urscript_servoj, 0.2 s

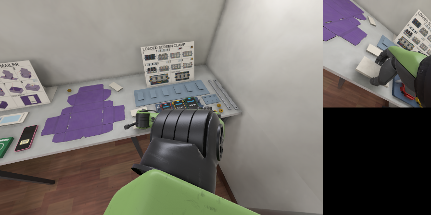R joints -25 41 124 -84 78, 331 -381 46, 0 0 -100, 57 -82 0, 50, tips 15 14 125, 23 78 126, 7 78 125, -10 42 57. Torso joints 757. Base. Head -68 53. Camera 78 -70 704, 23 -56 -79, -93 -37 0
servoj([-0.4355, 0.7113, 2.1691, -1.4634, 1.3619])
rq_move(123)
set_thumb([0.015, 0.014, 0.125])
set_index([0.023, 0.078, 0.126])
set_middle([0.007, 0.078, 0.125])
set_ring([-0.010, 0.042, 0.057])
set_torso([0.757])
set_base([0.000, 0.000, 0.0000])
set_head([-1.1908, 0.9182])

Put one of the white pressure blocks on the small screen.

servoj([-0.4362, 0.7119, 2.1678, -1.4610, 1.3626])
rq_move(163)
set_thumb([0.015, 0.026, 0.123])
set_index([0.023, 0.072, 0.125])
set_middle([0.007, 0.073, 0.124])
set_ring([-0.010, 0.043, 0.056])
set_torso([0.785])
set_base([0.000, 0.000, 0.0002])
set_head([-1.1882, 0.9181])
